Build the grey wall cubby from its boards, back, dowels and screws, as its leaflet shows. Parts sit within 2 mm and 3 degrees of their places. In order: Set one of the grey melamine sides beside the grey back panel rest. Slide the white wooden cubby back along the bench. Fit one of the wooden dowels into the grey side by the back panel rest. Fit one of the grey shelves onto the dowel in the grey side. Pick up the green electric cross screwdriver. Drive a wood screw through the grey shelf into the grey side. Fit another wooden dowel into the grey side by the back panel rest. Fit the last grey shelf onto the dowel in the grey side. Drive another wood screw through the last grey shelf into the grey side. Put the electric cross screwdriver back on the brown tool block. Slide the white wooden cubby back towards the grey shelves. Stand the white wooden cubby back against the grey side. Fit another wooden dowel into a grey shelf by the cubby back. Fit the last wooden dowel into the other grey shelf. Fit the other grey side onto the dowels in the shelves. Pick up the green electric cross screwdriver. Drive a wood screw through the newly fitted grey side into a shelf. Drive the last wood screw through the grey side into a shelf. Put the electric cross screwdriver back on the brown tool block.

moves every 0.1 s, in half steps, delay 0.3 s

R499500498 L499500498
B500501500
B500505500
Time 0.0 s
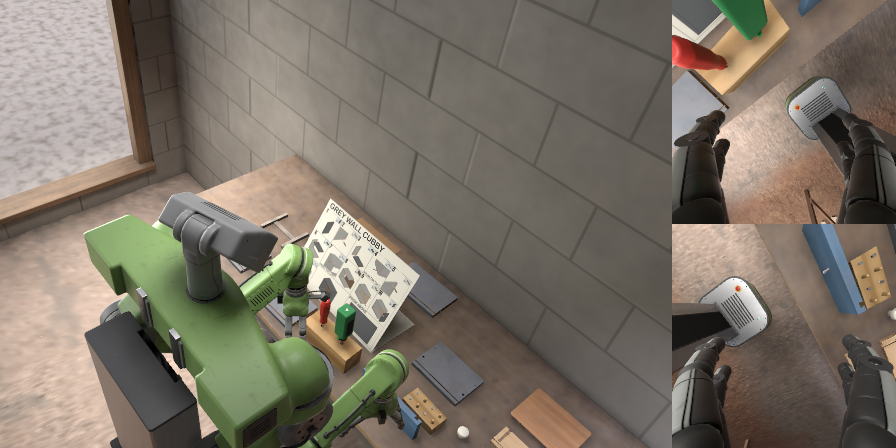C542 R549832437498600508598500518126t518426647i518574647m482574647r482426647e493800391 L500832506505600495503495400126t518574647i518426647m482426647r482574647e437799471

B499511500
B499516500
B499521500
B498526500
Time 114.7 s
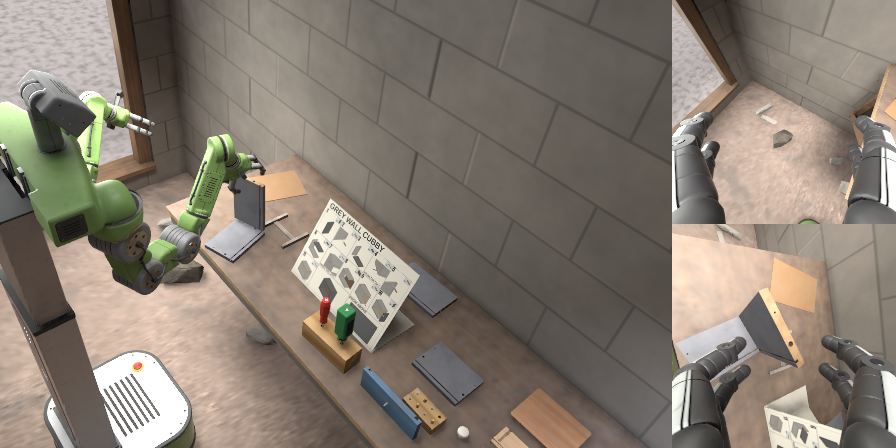C542 R452815647521585548573454550084t519450647i518550646m482550647r482451647e410817564 L335821722523571567595500467126t518584640i518416641m482416641r482584641e321818615

R511520512454478514500
R508544506468484510500
R502576501482492506500
R498598499493498502500
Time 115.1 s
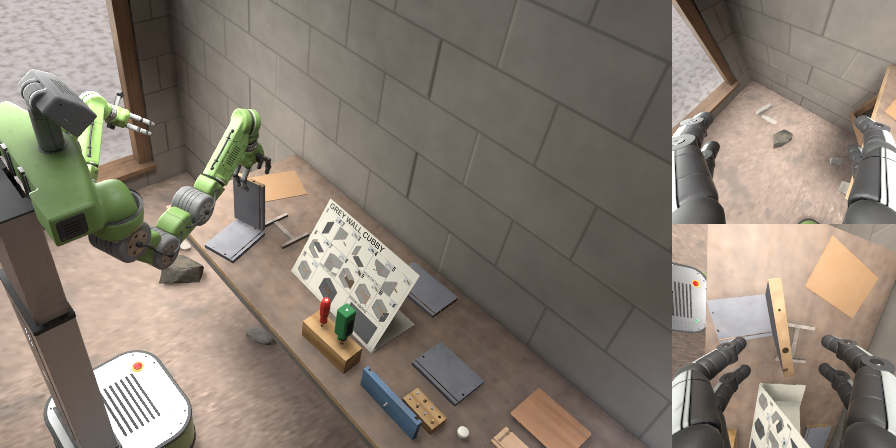C542 R455818651504599513559487580084t519450647i518550646m482550647r482451647e419792580 L335821722523571567595500468126t518584640i518416641m482416641r482584641e321818615

R500600497
R498586496501500498500
R498564496
R498542496
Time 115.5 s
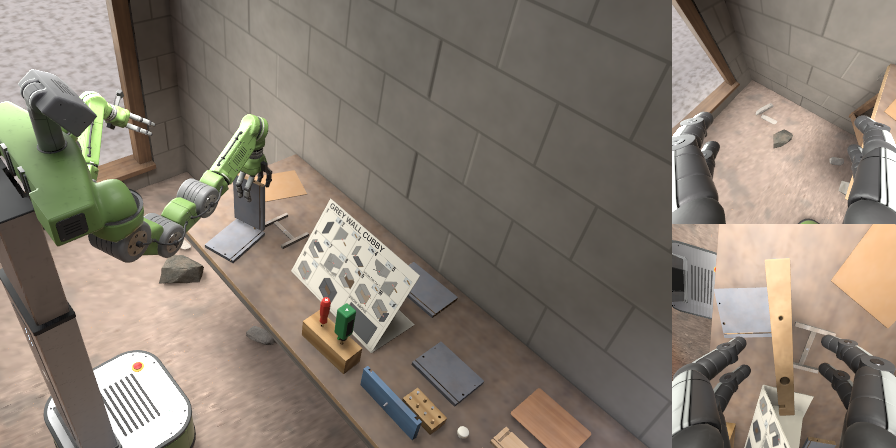C542 R456835652500600500554500584084t519450647i518550646m482550647r482451647e422790586 L335821722523571567595500467126t518584640i518416641m482416641r482584641e321818615

R498530496
R498528496
R500534494
R500530494
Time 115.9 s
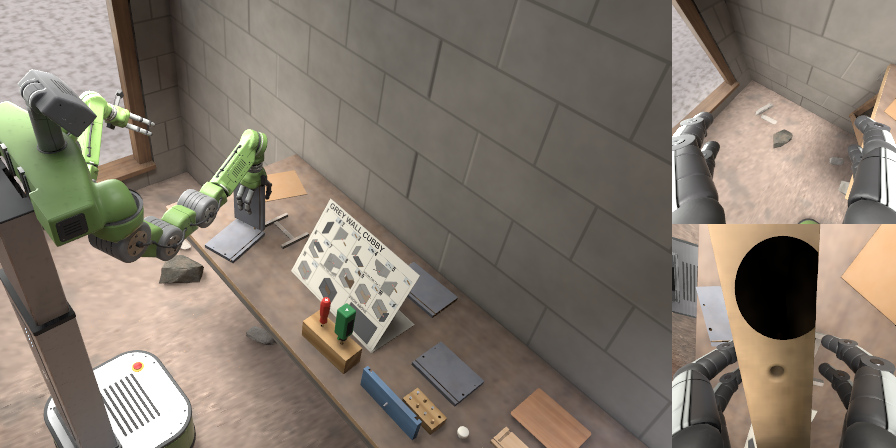C542 R456847652500600501554499584084t519450647i518550646m482550647r482451647e421799585 L335821722523571567595500467126t518584640i518416641m482416641r482584641e321818615

hold
hold
hold
R498532493
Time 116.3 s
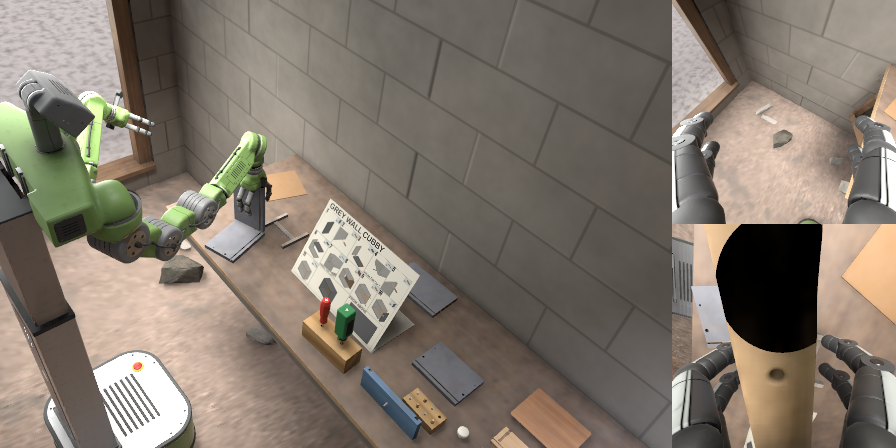C542 R456848652501600501554498584084t519450647i518550646m482550647r482451647e421800585 L335821722523571567595500467126t518584640i518416641m482416641r482584641e322818615

R498540493
R498544493
R498548493
hold
hold
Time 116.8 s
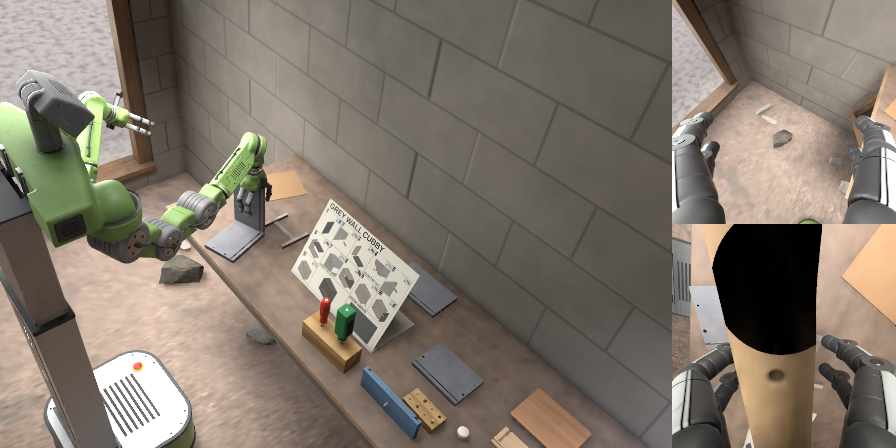C542 R456849653501600502554498584084t519450647i518550646m482550647r482451647e421800584 L334821722523571567595500467126t518584640i518416641m482416641r482584641e322818615

hold
R497546492
R497550492
hold
hold
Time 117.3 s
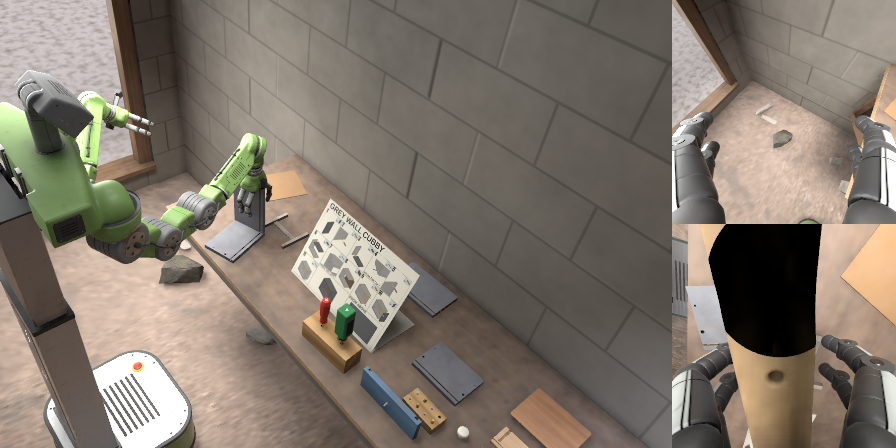C542 R456850653502600503554497584084t519450647i518550646m482550647r482451647e421801585 L334821722523571567595500467126t518584640i518416641m482416641r482584641e322818615

hold
R498550490
R498554490
hold
R495552490
hold
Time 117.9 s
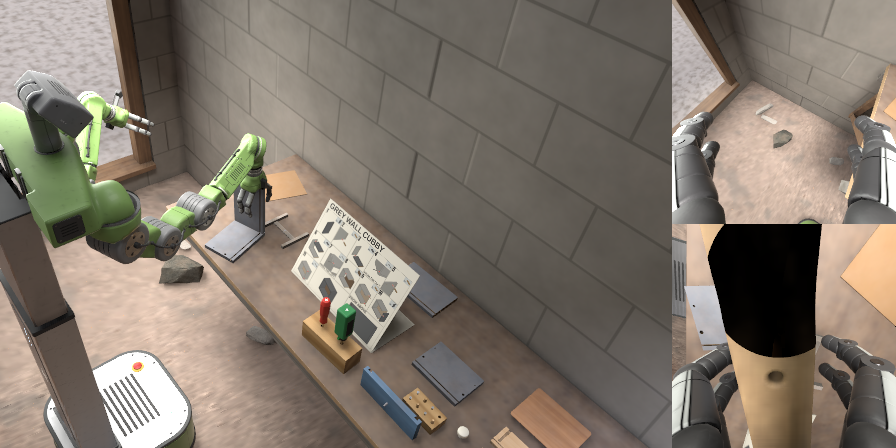C542 R456850653502600503554497584084t519450647i518550646m482550647r482451647e421801584 L334821721523571567595500467126t518584640i518416641m482416641r482584641e322818615

hold
R497556492
R495558490
hold
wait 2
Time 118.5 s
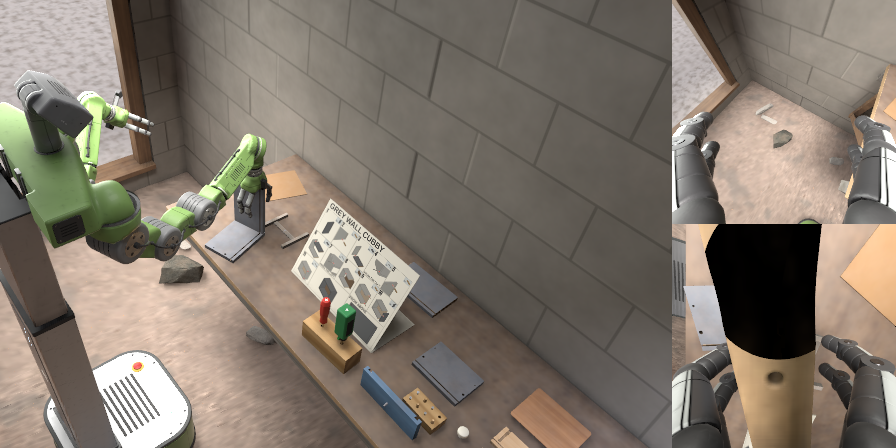C542 R456851653502600503554496584084t519450647i518550646m482550647r482451647e421801585 L334821721523571567595500467126t518584640i518416641m482416641r482584641e322818615

R497526492 Lt500494504i500505504m500506504r500494504
R495492490 Lt500489506i500511506m500512506r500489506
R500456494 Lt500488505i500512505m500513505r500487505
R498422496 Lt500491503i500513503m500513503r500487503
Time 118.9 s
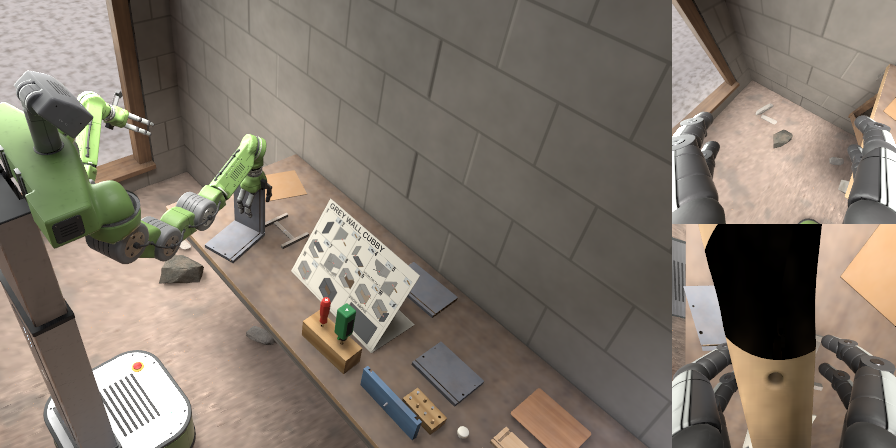C542 R456851653501600503554497584084t519450647i518550646m482550647r482451647e421801584 L334821721523570567595500467126t518584640i518416641m482416641r482584641e322818615

R497400495 Lt500495501i500510501m500510501r500490501
R495396490 Lt500497500i500512500m500512500r500489500
R503396484506508500500 Lt500497500i500512500m500511500r500488500
R516404475516518500500 Lt500494500i500512500m500511500r500488500
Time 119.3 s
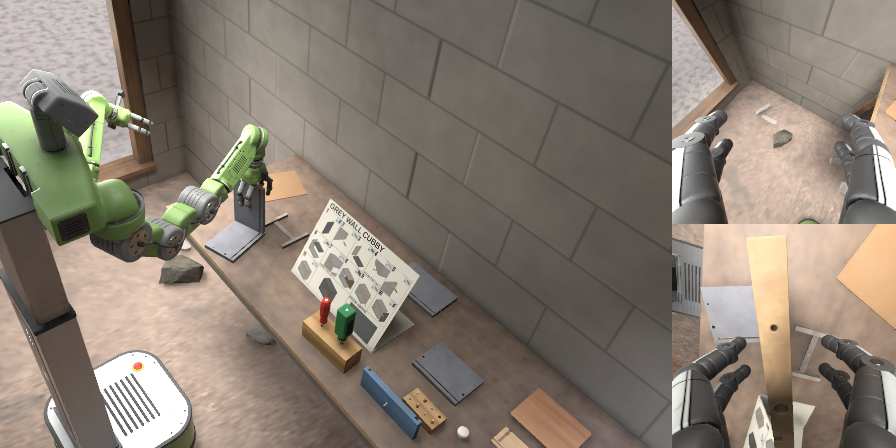C542 R456840653500600501554499584084t519450647i518550646m482550647r482451647e421796585 L335821723523571567595500467124t518571647i518430646m482432647r482569646e322818615

R532428454530536502500e506488434 Lt500490500i500513500m500511500r500488500e500502503
R544452430543554502500e500530405 Lt500489500i500513500m500512500r500488500
R551460412550566503500 Lt500490500i500513500m500511500r500488500
R558458402557574504500 Lt500491500i500511500m500512500r500488500
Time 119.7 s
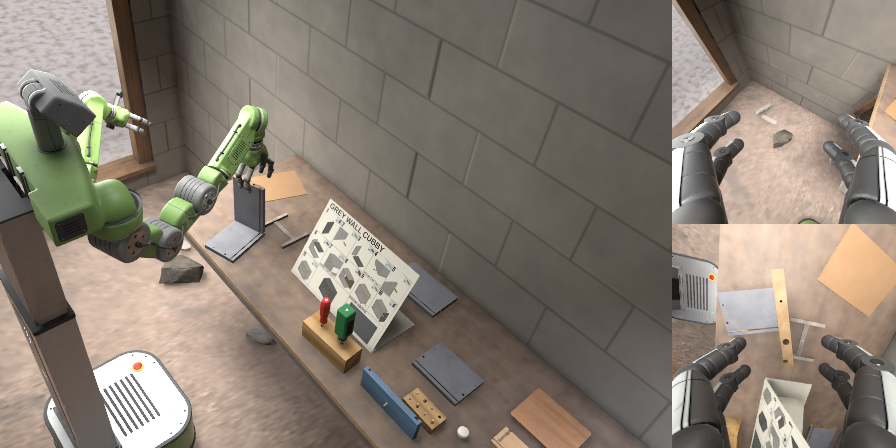C542 R458818649501600510562491578084t519450647i518550646m482550647r482451647e422784582 L335821722523571567595500467104t518565647i518445646m482445647r482555646e321818615

R560454399559576505500 Lt500491500i500505500m500505500r500495500
R559458400553574506500 Lt500490500i500504500m500505500r500495500
R554460409546564505500 Lt500490500m500503500
R548464420536550501500 Lt500495500i500501500m500501500r500499500
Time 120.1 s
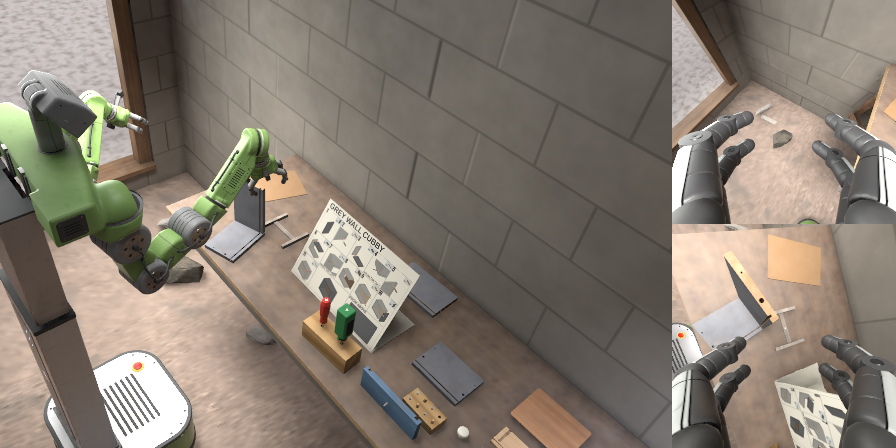C542 R470808632514588545591471530084t519450647i518550646m482550647r482451647e420795559 L335821722523571567595500467077t518552647i518459646m482459647r482541646e321819615

R547466424528540498500 Li500507499m500508499r500493499
R545466426524534497500 Lt500498500i500501500m500501500r500499500
R545464426521530497500 Li500502500m500502500r500498500
R549460421521528497500 Lt500493500i500505500m500505500r500495500
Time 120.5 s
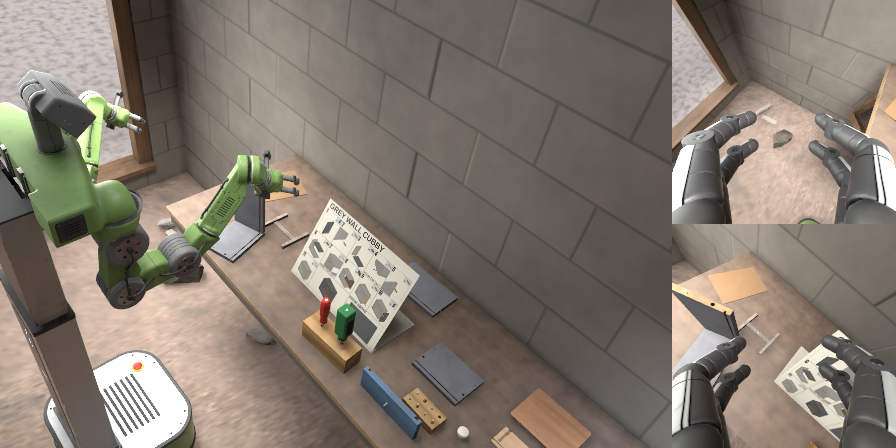C542 R482799613535572560594472479084t519450647i518550646m482550647r482451647e415805542 L335821722523571567595500467065t518542647i518461646m482461647r482539646e321819616

R557454415523530498500 Lt500497500i500498500m500498500r500502500
R564448407524534500500
R569444401527540499500
R573442396528544501500
